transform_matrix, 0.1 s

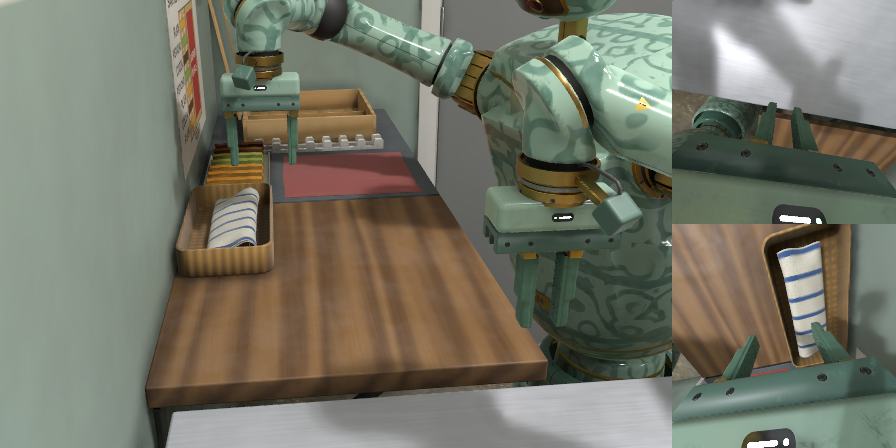R 559 -169 136, 2 1 -100, 96 -28 2, 74. L 428 335 110, 0 0 -100, 95 -30 0, 22. Base. Camera 810 809 448, -32 -86 -39, -93 36 -2
right matrix: 0.279 0.960 0.020 0.559 0.960 -0.279 0.010 -0.169 0.015 0.016 -1.000 0.136; gripper: 0.074
left matrix: 0.299 0.954 -0.003 0.428 0.954 -0.299 -0.004 0.335 -0.004 -0.002 -1.000 0.110; gripper: 0.022
base: 0.000 0.000 0.000

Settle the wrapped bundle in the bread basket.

right matrix: 0.295 0.956 0.009 0.519 0.956 -0.295 0.005 -0.150 0.007 0.007 -1.000 0.160
left matrix: 0.299 0.954 -0.002 0.428 0.954 -0.299 -0.004 0.336 -0.004 -0.001 -1.000 0.110
